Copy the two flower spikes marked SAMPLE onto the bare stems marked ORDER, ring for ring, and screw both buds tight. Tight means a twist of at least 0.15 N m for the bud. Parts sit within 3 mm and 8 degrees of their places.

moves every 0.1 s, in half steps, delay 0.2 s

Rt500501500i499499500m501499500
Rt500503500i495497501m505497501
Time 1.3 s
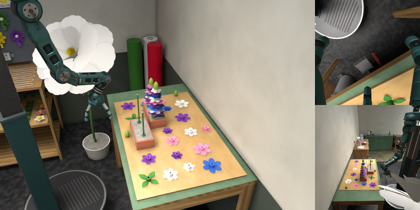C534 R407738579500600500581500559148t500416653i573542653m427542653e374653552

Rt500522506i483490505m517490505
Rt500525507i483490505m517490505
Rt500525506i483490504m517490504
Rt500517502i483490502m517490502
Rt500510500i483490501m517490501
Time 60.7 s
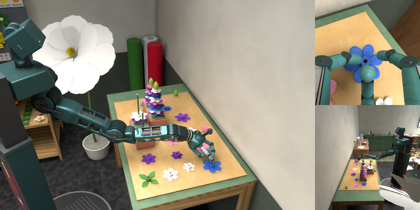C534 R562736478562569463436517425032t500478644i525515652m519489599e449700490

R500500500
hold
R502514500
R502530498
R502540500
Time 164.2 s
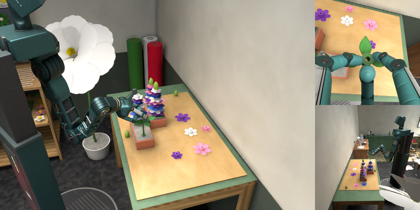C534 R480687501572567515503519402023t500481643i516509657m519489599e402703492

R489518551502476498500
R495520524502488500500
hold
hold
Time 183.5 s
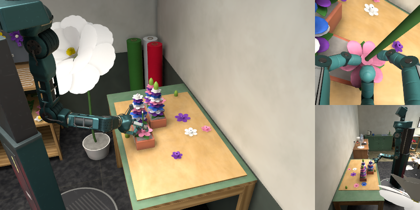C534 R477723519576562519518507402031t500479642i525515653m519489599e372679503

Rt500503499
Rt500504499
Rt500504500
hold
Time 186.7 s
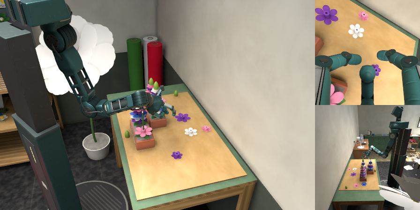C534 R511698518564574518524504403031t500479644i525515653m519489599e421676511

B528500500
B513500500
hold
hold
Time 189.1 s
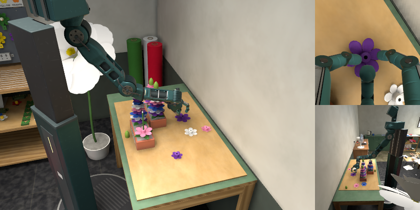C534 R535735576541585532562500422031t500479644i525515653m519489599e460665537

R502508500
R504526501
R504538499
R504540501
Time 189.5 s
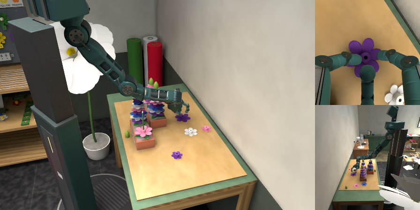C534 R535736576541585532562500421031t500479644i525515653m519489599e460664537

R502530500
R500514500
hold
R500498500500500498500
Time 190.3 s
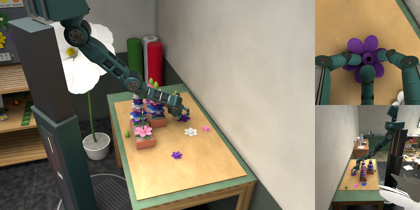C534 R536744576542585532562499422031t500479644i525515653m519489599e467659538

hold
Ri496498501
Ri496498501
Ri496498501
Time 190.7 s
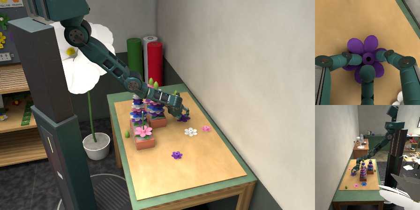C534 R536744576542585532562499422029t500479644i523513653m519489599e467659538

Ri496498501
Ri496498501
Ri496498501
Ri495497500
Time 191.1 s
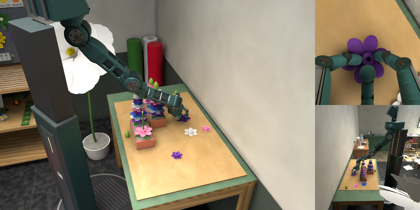C534 R536744576542585532562499422026t500479644i519511655m519489599e467659538

Rt500501500i494496499
Rt500503498i492495497
hold
hold
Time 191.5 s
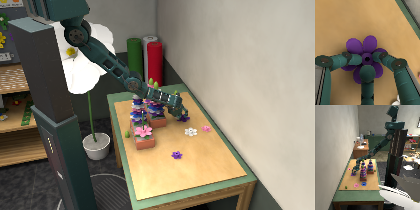C534 R536744576542585533562499422024t500479644i516509656m519489599e467659538

Rt500503498
hold
R498500500t500503498
hold
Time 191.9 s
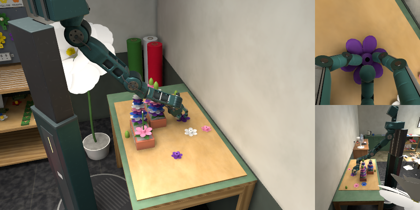C534 R536744576542585532562499422023t500480643i516509656m519489599e467659538

hold
hold
R498496500e500494500
R498484500e500482500
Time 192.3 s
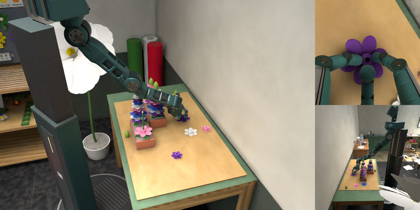C534 R535744576542585532562499422023t500480643i516509656m519489599e467659538

R500466500e502466500
R500450500e496462499
R500442500e488462498
R498446500e490462498
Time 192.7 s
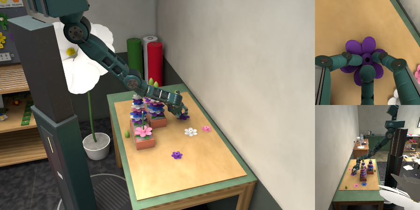C534 R536739576542585532562499422023t500480643i516509656m519489599e466656538

R500452500e498458500
R500462500e508450500
R500478500e516452501
Re512474500
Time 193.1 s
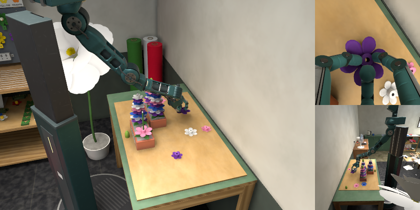C534 R535729576542585532562499421023t500480643i516509656m519489599e465648538

hold
hold
hold
R501496496
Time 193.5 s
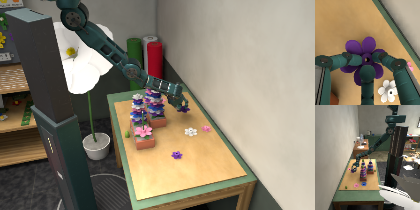C534 R535726576542585533562499422023t500480643i516509656m519489599e467642538

R498486481502498500500
R494472460502496500500
R486456438502498500500
R477442422502502500500
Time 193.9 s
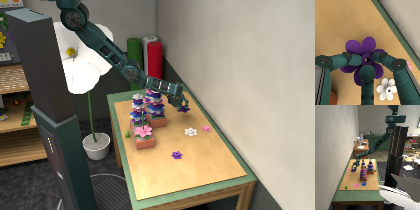C534 R535724574541585534563500422023t500480643i516509656m519489599e465643537

R464432415502510500500
R456426415500516500500
R446422417498522500500
R437420420498526500500
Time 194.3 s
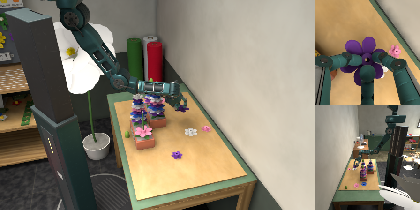C534 R531714560542584534561501421023t500480643i516509656m519489599e453651530

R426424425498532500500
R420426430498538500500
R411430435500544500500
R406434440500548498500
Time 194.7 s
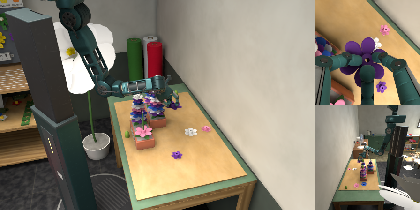C534 R516696541549584522542500409023t500480643i515509656m519489599e435659527

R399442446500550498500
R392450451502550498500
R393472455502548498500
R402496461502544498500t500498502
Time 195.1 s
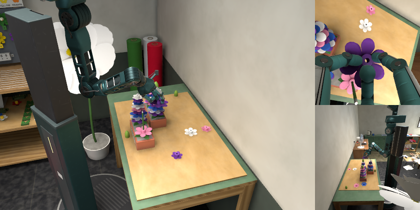C534 R499684529554584507515499401022t500480643i515509656m519489599e415662531

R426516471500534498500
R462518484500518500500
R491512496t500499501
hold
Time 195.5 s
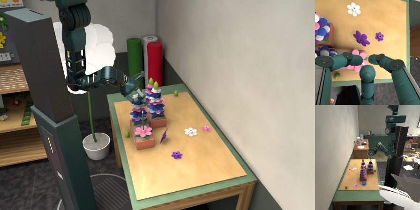C534 R478682521555583492483501401018t500481643i510506653m519489599e396660544

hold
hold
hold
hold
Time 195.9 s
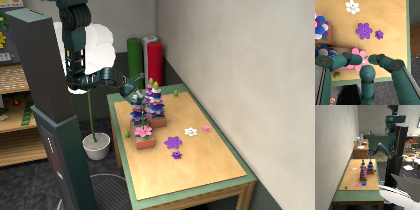C534 R478683520555583491482501402018t500480644i510505653m519489599e394659545

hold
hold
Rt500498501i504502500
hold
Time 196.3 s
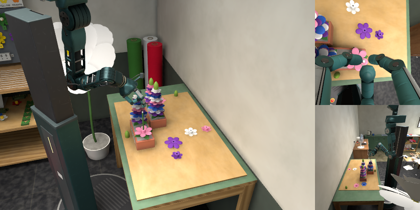C534 R478683520555583491482501402018t500480644i510505653m519489599e394659545

Ri504502500
Ri504502500
Ri504502500
Ri504502500
Ri504502500
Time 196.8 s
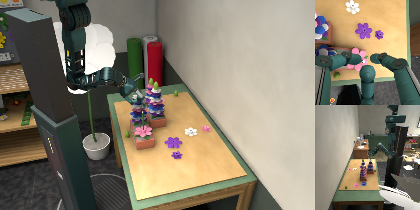C534 R478683520555583491482501402022t500478645i513508653m519489599e394659545

Ri504502499
Ri504502499
Ri504503500
Ri506503500
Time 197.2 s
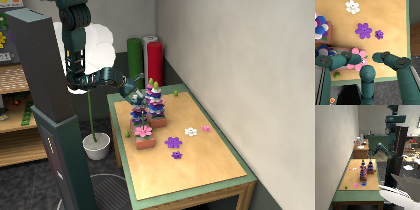C534 R478683520555583491482501402026t500478645i518510653m519489599e394659545

Ri505503501
Ri504502500
hold
R502492498499502504500
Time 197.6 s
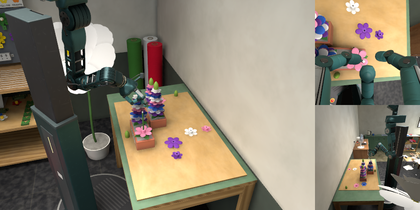C534 R478683520555583491482501402030t500478645i523513652m519489599e394659545

R507478495500508510500
R514476491499516522500
R526486485499528533500
R537496487500538539500
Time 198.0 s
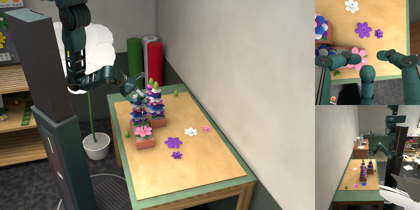C534 R478681520552585490480500402032t500478645i525515652m519489599e396660543

R542504492504546540500
R544508497506550538500
R543512501508552538500
R543518501510552539500
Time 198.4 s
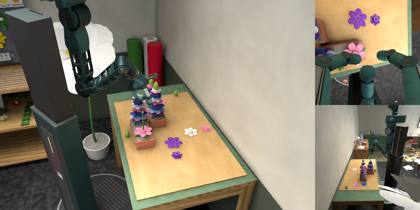C534 R483680517529594481461494408032t500478645i525515652m519489599e412662532

R543522501513552537500
R543526499517550536500
R545528499519550535500
R545532499524550533500
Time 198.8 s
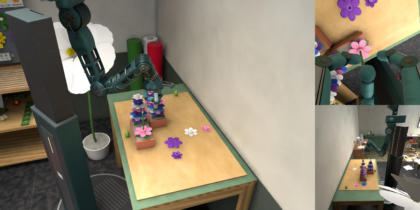C534 R491683517494598483433484428032t500478645i525515652m519489599e432659527

R547534501528548532500
R548538506530546531500
R549542508533546527500
R549546512534546523500
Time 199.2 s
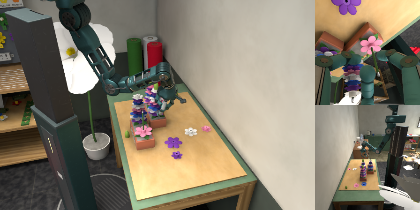C534 R500689518466594505417473452032t500478645i525515652m519489599e447654522

R548546514531544519500
R542544513524538513500
R535540507515528507500
R522530504506518501500
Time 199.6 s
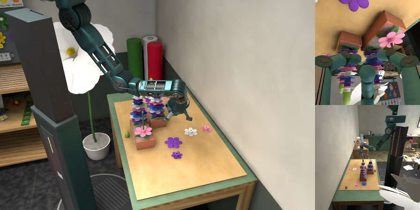C534 R511699521456579543410463476032t500478645i525515652m519489599e459646515

R510514502
hold
R498500500500500500500
R498502500
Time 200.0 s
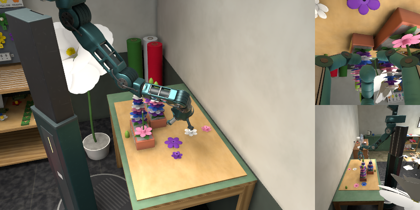C534 R517704523460574555409462486032t500478645i525515652m519489599e463642512

hold
hold
R500502500
R500514500e498516502
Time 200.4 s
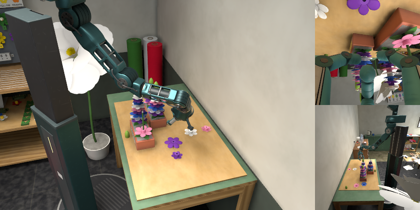C534 R517705523461574555409461486032t500478645i525515652m519489599e463642512

R500530500e498534502
R500544502e498546502
R500554500e500544500
R500556500e502544500
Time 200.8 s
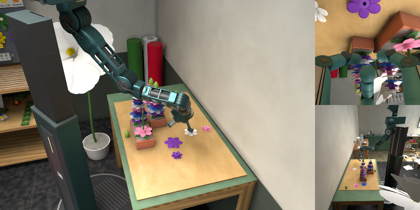C534 R517709523461574555409462486032t500478645i525515652m519489599e463645512

R500552500e500544500
R500544500e498546500
R500544500e498546502
R500546500e498546500
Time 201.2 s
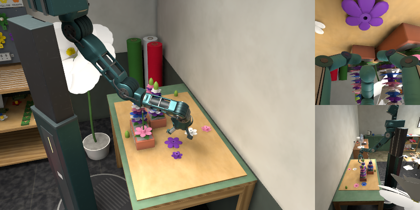C534 R517720523460574555409461486032t500478645i525515652m519489599e464654512

R500544500e498546500
R500534500e496548501
R500520500e496538501
Re498518502
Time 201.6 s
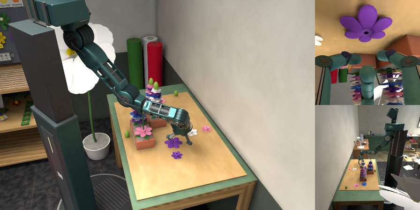C534 R517729523460574555409462486032t500478645i525515652m519489599e463664512

hold
hold
hold
hold
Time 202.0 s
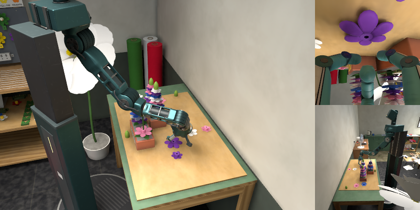C534 R517731523461574555409462486032t500478645i525515652m519489599e463669512

Rt500491502i507504501
Rt500484506i510506502
Rt500483506
Rt500483505i509505501
Rt500482503i508505500
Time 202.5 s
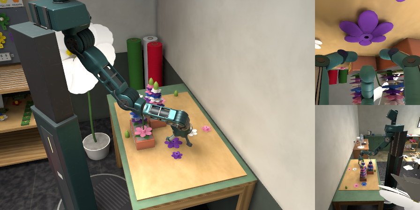C534 R517731523460574555409462486044t500467649i532518654m519489599e463669512

Rt500482502i507504500
Rt500482501i507504500
Rt500486499i507504499
Rt500490498i507504499
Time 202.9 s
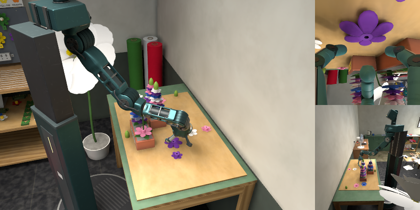C534 R517731523460574555409462486065t500445653i541523654m519489599e463669512

Rt500494498i507504499
Ri506504499
Rt500498499
hold
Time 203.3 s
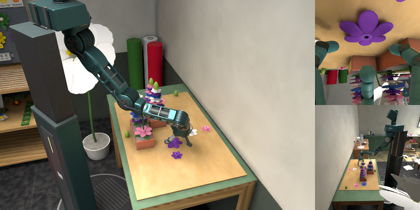C534 R517731523460574555409462486080t500433652i548528653m519489599e463669512

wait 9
Rt500499499i498499500
hold
hold
Rt500501500
Rt500502500
hold
hold
Rt500501500
Rt500501500
hold
hold
Rt500503500i498499500
hold
Rt500503500
Rt500502500
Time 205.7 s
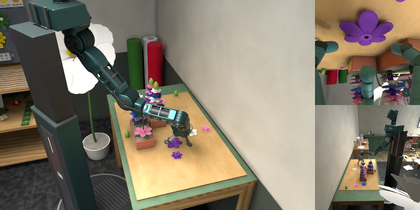C534 R517731523460574555409462486081t500433650i550529653m519489599e463669512

Rt500502500
Rt500502500
hold
hold
Rt500501500
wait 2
R498516498500504498500
R499530496501506496500t500501500
R496538497501506496500
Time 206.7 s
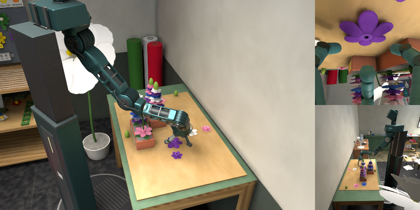C534 R517731523460574555409462486076t500438650i548528653m519489599e463669512

R498532498501504496500
R498522500
hold
hold
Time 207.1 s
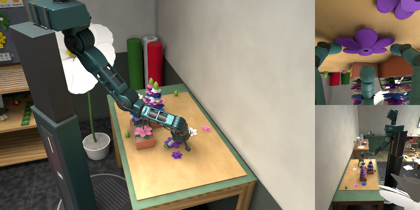C534 R516738522464574556407464489075t500439650i548528653m519489599e462669511

Rt500499499
R500500500t500500499
hold
Rt500506501i491495500
Rt500508501
Ri491495500
Rt500504500
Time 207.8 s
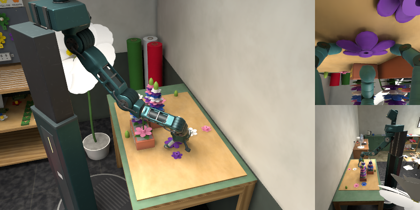C534 R516739522465575557407464489074t500440649i547527653m519489599e462669511

Ri497498500
Rt500500499i495497499
Rt500499499i494497499
Ri493496499
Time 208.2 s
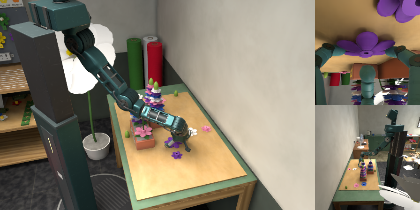C534 R516739522465575557407464489064t500446650i540523653m519489599e462669511

Rt500502500i494496499
hold
hold
hold
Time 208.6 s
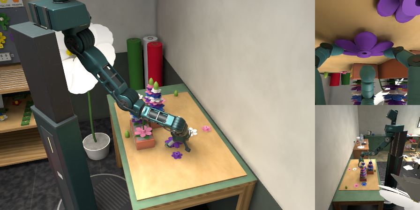C534 R516739522465575557407464489064t500443649i537521652m519489599e462669511

hold
R502498500
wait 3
R500488500
R500476500
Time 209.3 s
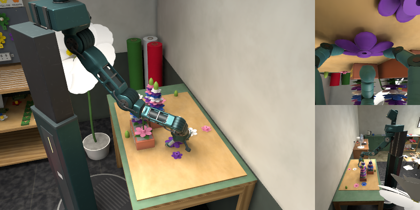C534 R517738522465575557407464489063t500443649i537521652m519489599e463669511

R500470500
R498472500502500500500
R498482502
R500492500
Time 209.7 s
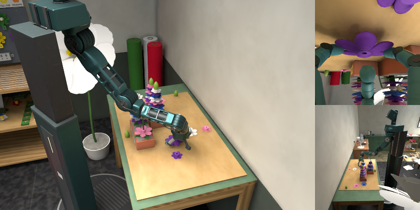C534 R517735522465575556407464489063t500443649i537521652m519489599e461670512

hold
hold
R500478498498498498500
R501456494497496495500
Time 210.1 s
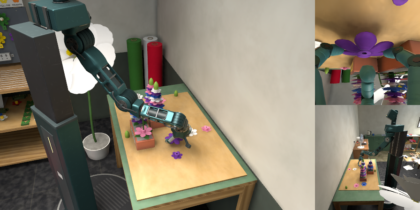C534 R517732522465574557407464489063t500443649i537521652m519489599e461670512

R500440482487486485500
R497440465477476475500
R496452450470470467500
R496472442466468464500
